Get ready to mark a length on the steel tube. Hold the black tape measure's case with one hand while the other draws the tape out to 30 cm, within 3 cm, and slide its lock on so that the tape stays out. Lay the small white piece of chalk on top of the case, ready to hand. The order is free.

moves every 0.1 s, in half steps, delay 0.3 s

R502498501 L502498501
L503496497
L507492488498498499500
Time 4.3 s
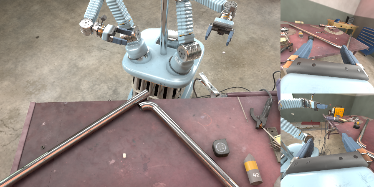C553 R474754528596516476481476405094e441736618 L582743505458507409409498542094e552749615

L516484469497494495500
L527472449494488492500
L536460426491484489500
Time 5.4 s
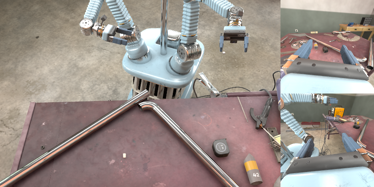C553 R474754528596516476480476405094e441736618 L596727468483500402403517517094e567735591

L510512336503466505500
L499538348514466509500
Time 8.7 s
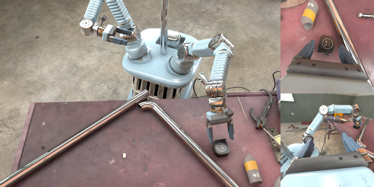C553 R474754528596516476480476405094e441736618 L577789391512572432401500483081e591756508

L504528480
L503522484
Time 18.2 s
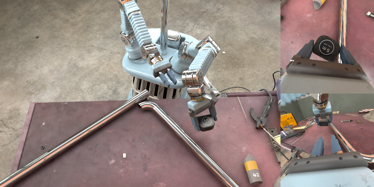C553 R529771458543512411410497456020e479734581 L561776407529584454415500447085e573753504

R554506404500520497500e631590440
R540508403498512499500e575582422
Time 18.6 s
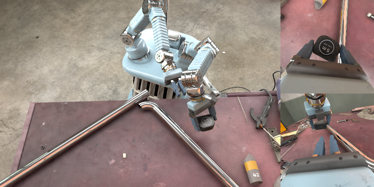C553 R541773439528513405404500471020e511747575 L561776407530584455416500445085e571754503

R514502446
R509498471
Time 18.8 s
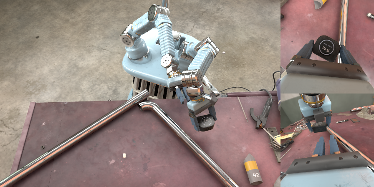C553 R543774432527513405404500473019e515754567 L561776407530584455416500445085e572754503

hold
hold
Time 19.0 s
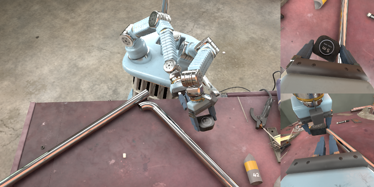C553 R545775426527513405404500473017e515757561 L561776407530584455416500445085e572754504

R499496502498500499500
hold
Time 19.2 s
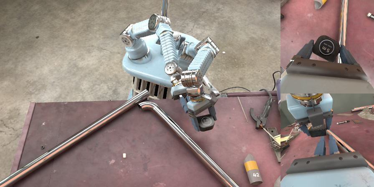C553 R545775425527513405404500473017e514758559 L561776407530584455416500445085e572754504

hold
hold
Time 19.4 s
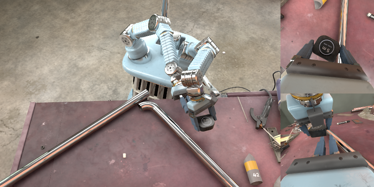C553 R545775425527513404404500473017e515758559 L561776407530584455416500445085e572754503

hold
hold
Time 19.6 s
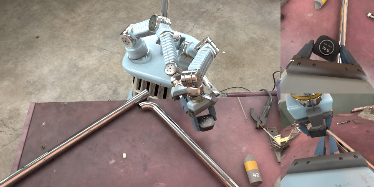C553 R545775424527512404404500473017e515758559 L561776407530584455416500445085e572754503

hold
R499494504
R500492506
hold
R499496504
hold
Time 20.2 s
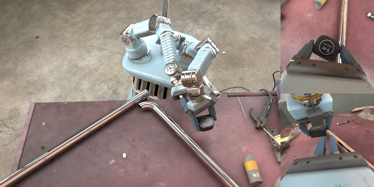C553 R545775425527512404404500473017e515758559 L561776407530584455416500445085e572754503

hold
R503496487e498514480
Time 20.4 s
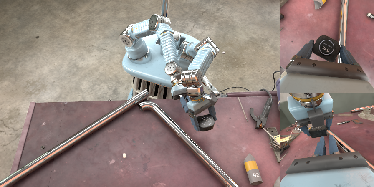C553 R545775425527512404404500473017e515758560 L561776407530584455416500445085e572754503

R506498471e490522463
R508500460e479526451
R507498461500500500500e473524448
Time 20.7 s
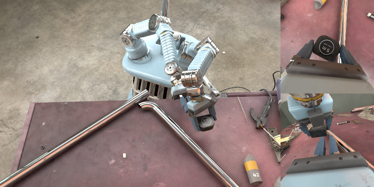C553 R546775424527512404404500473017e515759559 L561776407530584455416500445085e572754503

R509496468e473524454
R505496475
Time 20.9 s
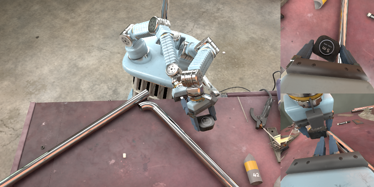C553 R547775420527513404404500473017e513761555 L561776407530584455416500445085e572754503

R503496487500500500500
hold
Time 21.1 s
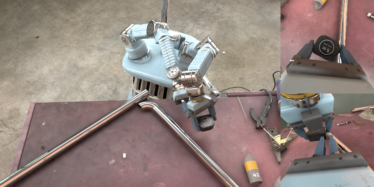C553 R547775416527513404404500473017e510763550 L561776407530584455416500445085e572754504

hold
R499496504500500500483
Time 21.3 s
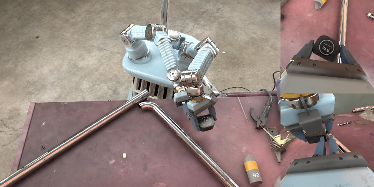C553 R548775414526513404404500473017e509765548 L561776407530584455416500445085e572754503

hold
hold
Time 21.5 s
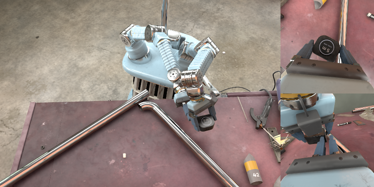C553 R548775414526513404404500473017e509765547 L561776407530584455416500445085e572754503

hold
hold
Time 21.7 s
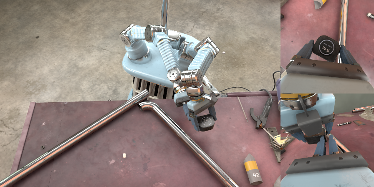C553 R548775415527513404404500473001e509764548 L561776407530584455416500445085e572754503

hold
R492498501
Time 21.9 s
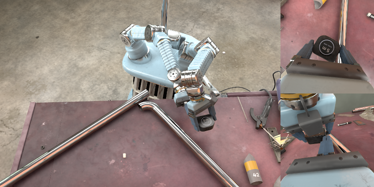C553 R548775415527513404404500473000e509764548 L561776407530584455416500445085e572754503

R484498500 L502494504
R470496498 L502494507
R459496497 L502494510
R444496495 L504494511
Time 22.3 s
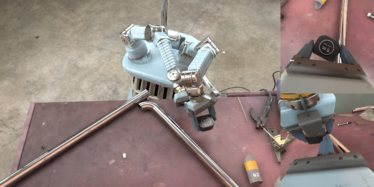C553 R547775414527513404404500473000e508764547 L561776407530584455416500445085e572754503

R435498493 L504494511
R424496491e467486493 L505494512
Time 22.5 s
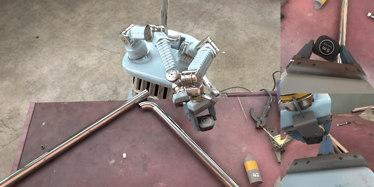C553 R545775414527513405404500473000e507763547 L561776407530584455416500445085e572753504

R418496492e461486491 L506494515
R410496490 L506496515
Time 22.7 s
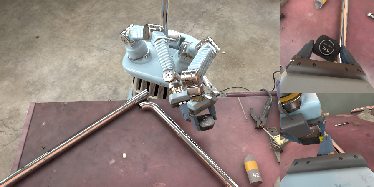C553 R539775413527513405404500473000e504762547 L561776408530584455416500445085e573753505

R405498488 L506496515
R402496489 L506494515
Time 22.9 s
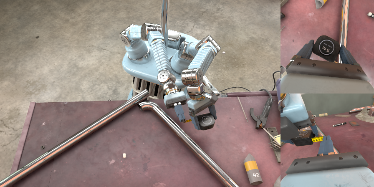C553 R532775412527513405404500473000e501760547 L562776409530584455416500445085e574752506

R401496487 L507494516
R401496487 L507494516
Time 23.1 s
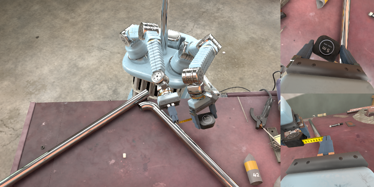C553 R524775411527513405404500473000e495759546 L562776410530584455416500445085e575751507

R402496489 L506494515
R407496490 L506494515
